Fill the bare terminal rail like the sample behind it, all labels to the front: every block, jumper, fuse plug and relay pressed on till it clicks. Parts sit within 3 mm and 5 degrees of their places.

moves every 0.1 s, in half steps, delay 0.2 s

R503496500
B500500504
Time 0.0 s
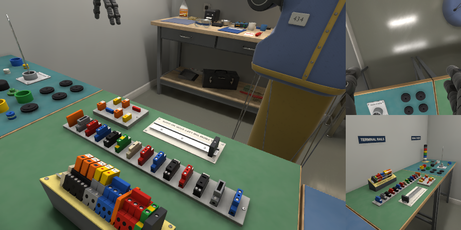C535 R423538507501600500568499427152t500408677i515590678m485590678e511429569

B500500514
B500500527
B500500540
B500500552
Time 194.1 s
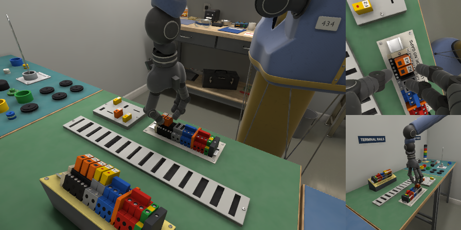C535 R501583372509598516580483558040t500466677i515533678m485523676e472441448

R434464533494498505500m500504500e499510572
R415486538494498505500e513484564
R406494542494498505500e522464557
R403498545492496506500e516480559
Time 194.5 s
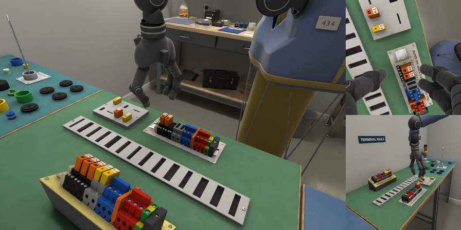C535 R491571377507599511579488560059t500458677i515540678m485540678e471442465

R402508548492496506500e504508563
R408528545492498506500e497522554
R422550537492498506500
R444560527492498506500
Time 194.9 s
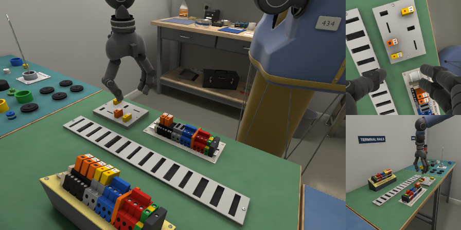C535 R470573385504600505578494562060t500458677i515540678m485540678e474438479

R474558513
R495540507498500504500
R503518503
hold
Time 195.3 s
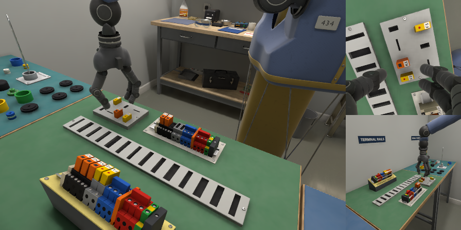C535 R459585390502600500577498563060t500458677i515540678m485540678e472445485

hold
R501514502498498501500
R500532500
R503538500
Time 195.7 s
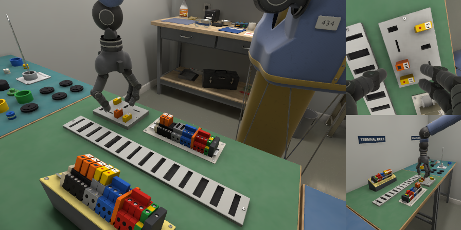C535 R459587390500600500577500563060t500458677i515540678m485540678e471446485

R503530500
R503516500
hold
hold
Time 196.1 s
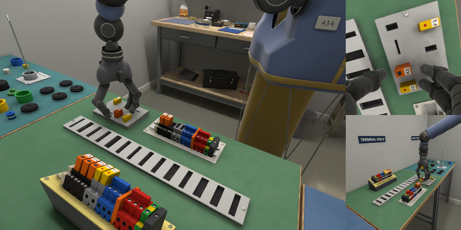C535 R459595390501600500577500564060t500458677i515540678m485540678e469451483

hold
Rt500512500i500488500m500502500
Rt500518500i500480500
Ri500482500
hold
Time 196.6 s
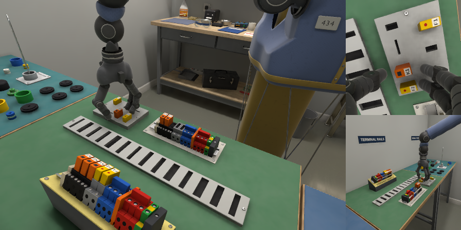C535 R459595390500600500577500564057t500460677i515538678m485541678e469452483

hold
Rt500503500i500496500
Rt500504500i500495499
Rt500505499i500493498
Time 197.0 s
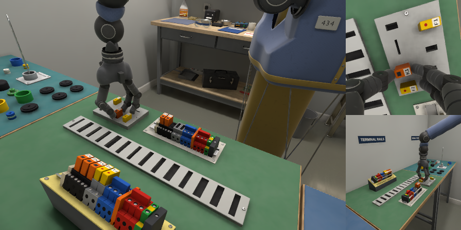C535 R459595390500600500577500564035t500475677i515523678m485542678e469452483

Ri500492498
Rt500505498i500491497
Rt500505497i500490496
hold
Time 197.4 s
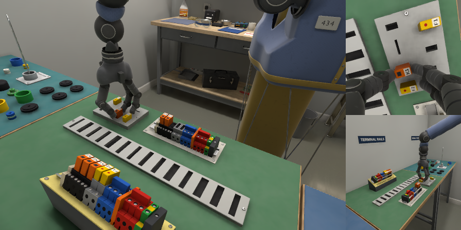C535 R459595390500600500577500564034t500476677i515522679m485542678e469452483

hold
R504492502
R503488500
R501484502
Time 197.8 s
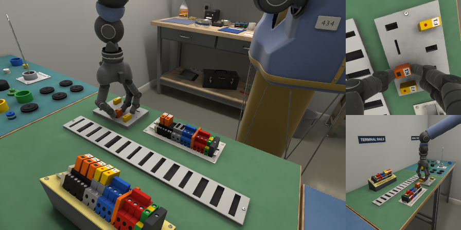C535 R459595390500600500577500564034t500475676i515521678m485542678e469452483

R501484502
R503488500
hold
hold
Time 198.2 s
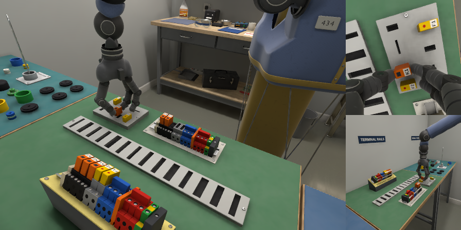C535 R459592390500600500577500564034t500475676i515521678m485542678e469450484

hold
R504478502502500499500t500499501i500500501m500496500
R509456498504500499500m500495500
R521436491504502499500m500495500
R539428484506502498500i500499499m500495500
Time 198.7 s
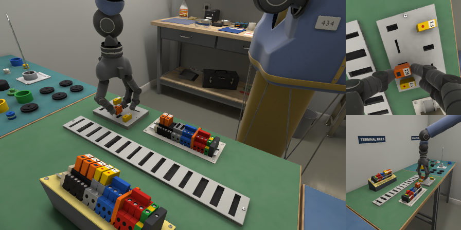C535 R459590390501600501577499564034t500474677i515522679m485541678e470449484

R560432475506502498500m500495500
R579448467506502498500m500494500e504478463
R588468463505502496500m500494500e500486452
R591484460505502496500m500494500
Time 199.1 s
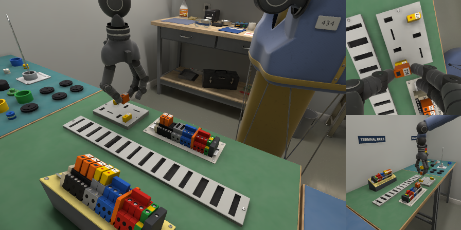C535 R469576386502600504578496563032t500473677i515522678m485535678e472442481

R594492461506502495500m500494500
R594496461m500494500
R596498459505502496500m500494500
R592502462505502496500m500494500
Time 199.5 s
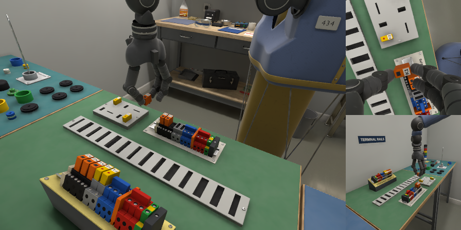C535 R488573378503600509579492561029t500473677i515522678m485528678e473439469

R573526470505502496500m500494500
R548550480503502495500m500494500
R522558492503502495500m500494500
R506548498m500494500
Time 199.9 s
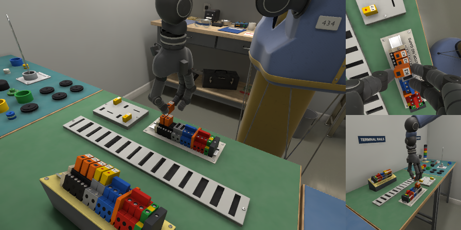C535 R505577371504599513579489560026t500473677i515522678m485521678e475435452

R501528502m500494500
Rm500494500
R504496502500500500500m500494500
Rm500494500
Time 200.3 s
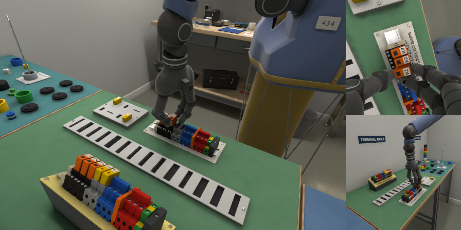C535 R506586370507599514580486559022t500473677i515522678m485514678e473439444

Rt500509497i500494498m500494497
Rt500526489i500481493m500483491
Rt500539479i500469486m500474484
Rt500540477i500464482m500474484
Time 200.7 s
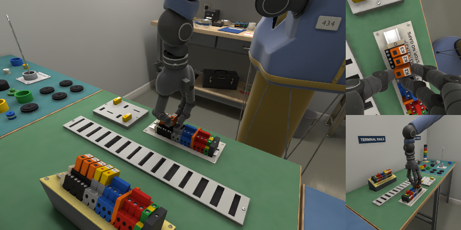C535 R507585370507599515579486559016t500476676i515522678m485507677e473439444

Rt500535480i500458479m500483490
Rt500532482i500456478m500487493
Rm500488493
hold
hold
